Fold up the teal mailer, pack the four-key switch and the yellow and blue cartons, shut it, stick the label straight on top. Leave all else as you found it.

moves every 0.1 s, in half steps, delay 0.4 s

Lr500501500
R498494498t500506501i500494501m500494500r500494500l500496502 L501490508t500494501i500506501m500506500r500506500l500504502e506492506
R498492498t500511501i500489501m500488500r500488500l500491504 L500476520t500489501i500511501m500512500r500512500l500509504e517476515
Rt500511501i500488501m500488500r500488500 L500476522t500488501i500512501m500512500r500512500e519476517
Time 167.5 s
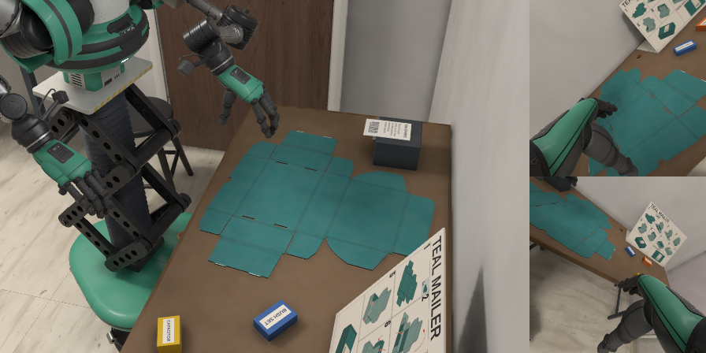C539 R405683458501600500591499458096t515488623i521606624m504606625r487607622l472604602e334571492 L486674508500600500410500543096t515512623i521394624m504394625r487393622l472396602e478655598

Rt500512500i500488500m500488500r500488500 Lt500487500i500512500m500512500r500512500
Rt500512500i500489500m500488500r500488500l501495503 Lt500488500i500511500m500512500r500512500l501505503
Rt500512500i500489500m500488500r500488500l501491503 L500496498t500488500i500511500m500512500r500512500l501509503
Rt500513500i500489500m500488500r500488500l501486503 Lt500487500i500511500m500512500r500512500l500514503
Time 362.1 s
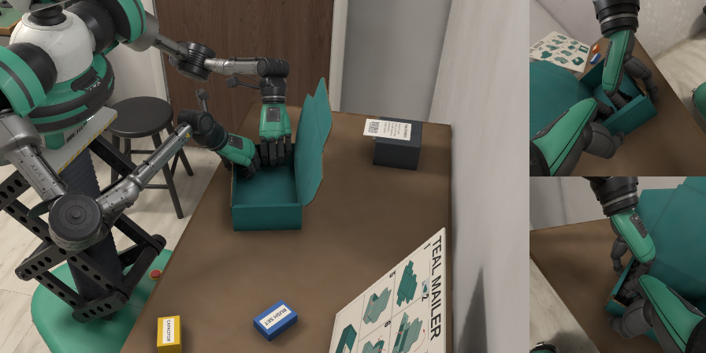C539 R479710518489595529599508512020t515529624i521563625m504564624r488563619l473568609e407679435 L498709525500600500500500600004t515458621i521440625m503439624r487439621l473438609e447685608

Rr498507504 L500502496500500500500t500501500i500499500m500499500r500499500l500499500
Rr498508504 L502500494t500501500i500499500m500499500r500498500l500498500
Ri501504501m499503502 Lt500501500i500498500m500498500r500497500l500497500
Rr498509504 L504500496500498500500t500501500i500497500m500497500r500497500l500497500
Ri501504501 L504498496t500506500i500494500m500494500r500494500l500493500
Ri502505501r498510504 L504498494t500511501l500493500
L504498496t500513502i500496500m500496501r500496501
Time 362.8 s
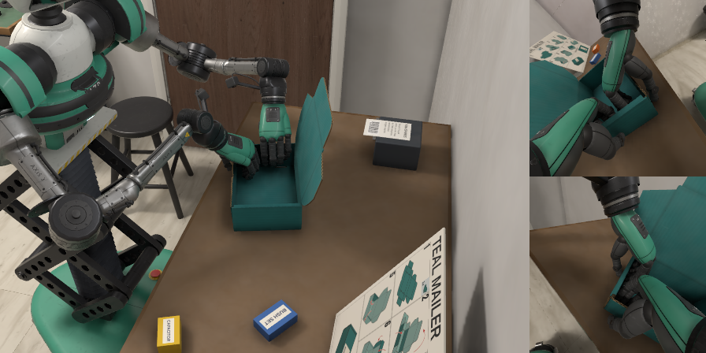C539 R479710518489595529599508512021t515529624i520564625m504565625r488563620l473568609e407678435 L498709525500600500500500600008t515462622i521438625m504438624r487438621l473437609e447685607

Rr498511504 L504498498500498500500t500509502
Rr497511504 L504496498t500504502
Rr497512504 L502478498i500499500l500499501
L502458500t500498500i500501500m500503500r500503500l500503501
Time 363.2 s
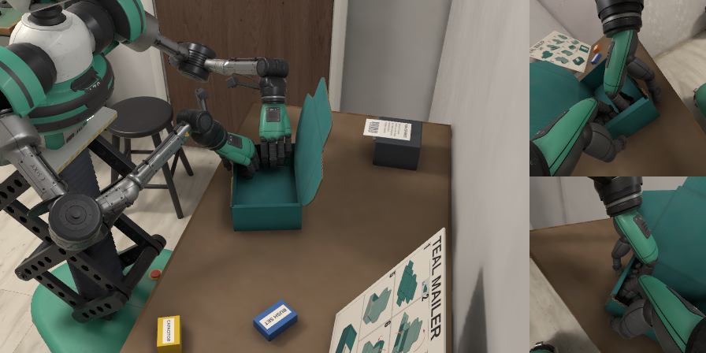C539 R479710518489595529599508512021t515529624i520565625m504565625r488564621l473568609e407678435 L498709524500600500499500600022t515469622i521433625m504432624r487432621l473430609e448685606

Ri502504501 L504448502t500494500i500504500m500505500r500506500l500505500
Rr497513504 L504448504
Ri503504501 L503452508i500504500m500505500r500506500l500505500
Rr497514504 L501458510502500502500t500496500i500504500m500504500l500504500
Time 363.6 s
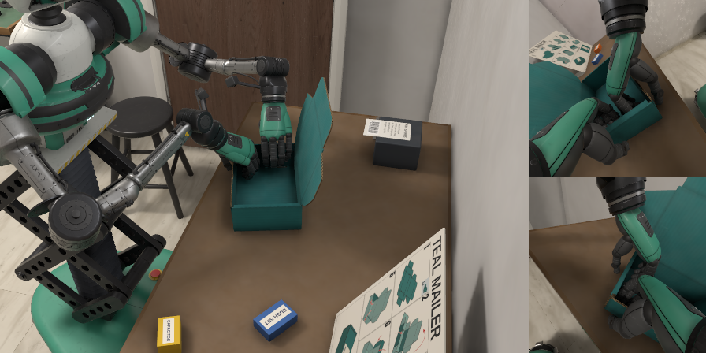C539 R479710518489595529599508512022t515529624i520565625m504565625r488564621l473568609e407678435 L498705523500600500498500600030t515476624i521431625m504431625r487431622l473428609e449684606

L501470508510500501500t500496500i500504500
L500484506520500500500t500499500i500499500m500501500l500502500
Rm500502501r497515504 L498498504526500500500t500493498i499503499m501503499
L498506502528500502500t500499500i500501500m501500500
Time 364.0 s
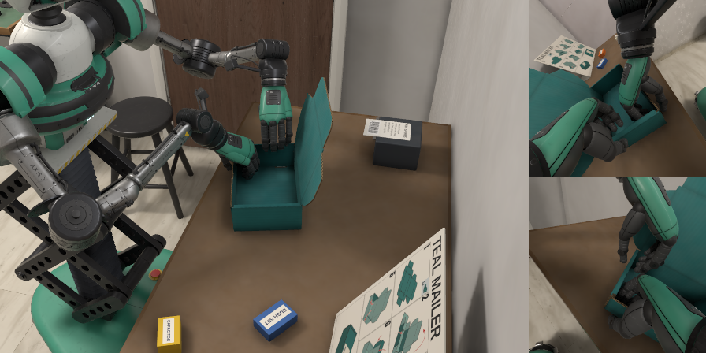C539 R479710518489595528599508512022t515529624i521565626m504565625r488564621l473568609e407678435 L498694525500600500498500600019t515470624i521436625m504437625r487438622l473434609e452680606

Rr496516504 L500512500518500501500t500496499i500502500m500501500
L502518500t501492497i500504499m500502499
L502522502t501486495i499506498m500504498
R498520502r496516504 L504520502t499504501i500500501m500499500
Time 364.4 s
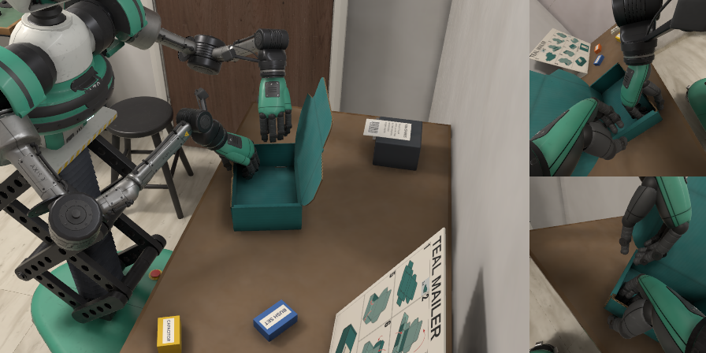C539 R479710518489595528599508512022t515529624i521565626m504566625r488564621l473568609e407678435 L498691526500599515498485599011t515465624i521438625m504440625r487439622l473437609e457676602

R498514502r496517504 L504514500t499509503i500497502
R500506502 L502512500502500502500i501495502m500495503
R502500504i502502500 Li501493502m500494503
R505494508m500499499 Li501492503m499493504r501499500
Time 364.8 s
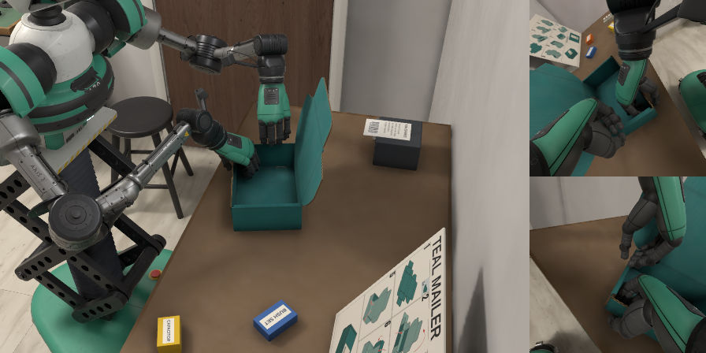C539 R479710518489595528599508512022t515529624i521566626m504566626r488565621l473568609e407678435 L497694527500598520498480598000t516456621i521444623m504444623r487440622l473437609e457677602

R503494512m500498499 Li501491502m499492504r501498500
R503498514i501501500r499509502 Li501490503m499491505
R503500512i501500500r499505502 L502516500i501488503m499490505
Rr500503501 L502520498m499488505
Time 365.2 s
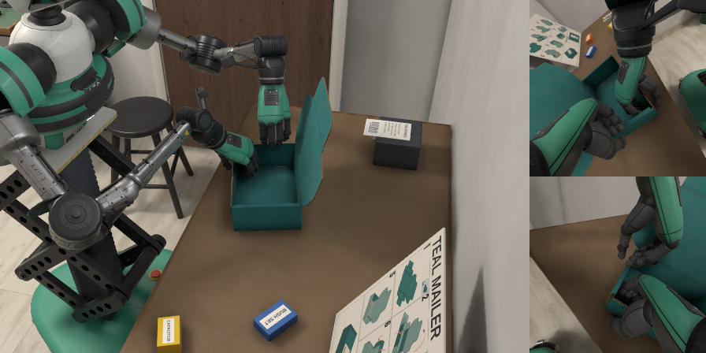C539 R478709517488595528599509511024t515529624i522567626m504567626r486570623l473568609e408678436 L498695526500598521498479598007t515466624i521445624m505444623r487440621l473437609e457677602

Ri501500500 L500522498i500487503r499499501
Ri501499500r501500500 L500526500i500485504m499486506
Rr501499500 Li501484504m499485506
Rr502497500 Li501483504m499484506
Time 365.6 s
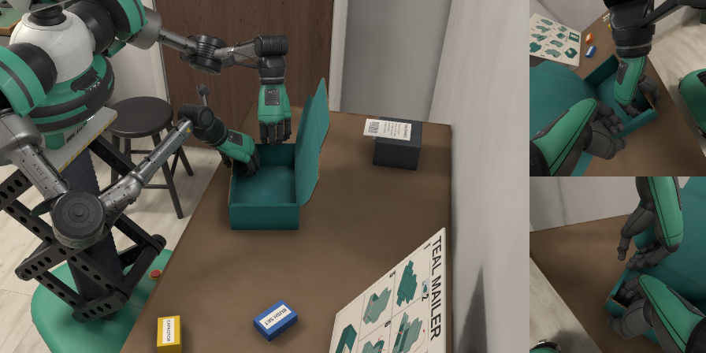C539 R479709518488595529599510511023t515529624i521567626m504566625r485576625l473568609e409678436 L498695527500598520498480598007t515467624i521445624m504444623r488439621l473437609e457677602

Ri501499500r502496499 Li501482504m499483506
Rr502495499 Li501481504
Rr501493497 Li501480504m499482506
Ri501499500 Li501479504m499481506
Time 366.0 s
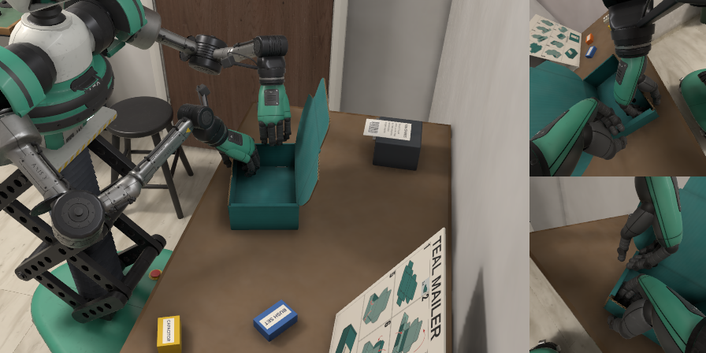C539 R479709518488595529599510511023t515529624i521566626m504566625r486575625l473568609e409678436 L498695527501598520498480598007t515467624i521445624m504444623r487439622l473437609e457677602

L502526498i501479505m499481507
Ri501498499 Li501478505m499480507
Li501477505r500500499
L502530498m499480506
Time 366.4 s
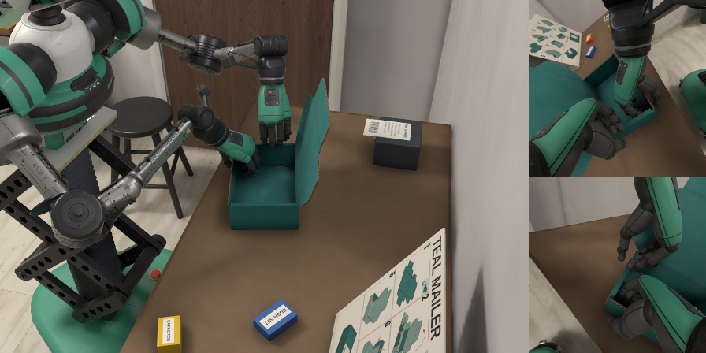C539 R479709519487595529599510511022t515529624i521566626m504566625r488568623l473568609e409678436 L498695527500598520498480598008t515467624i521444624m504443624r487439622l473437609e457677602

R500498506 L500534496i501476504m499480506r500501500
L500538496i501475504m499479506
Ri501497500 L502542498i501474504
L502544498i501473504m499478507
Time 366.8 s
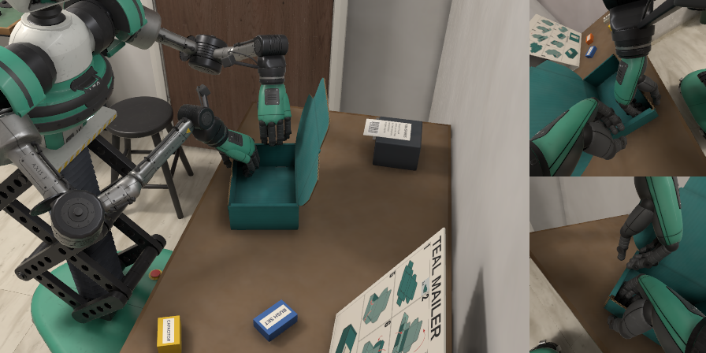C539 R479709519487595529599510511022t515529624i521566625m504566625r488566622l473568609e408678436 L498694527500598520498480598009t515467624i521443625m504442625r487439621l473437609e457677602

L500546498i501472504m499477507
Ri501496500 Li501471504
Ri501496499 Li501469504m498475507
Ri501496499 Li501468504
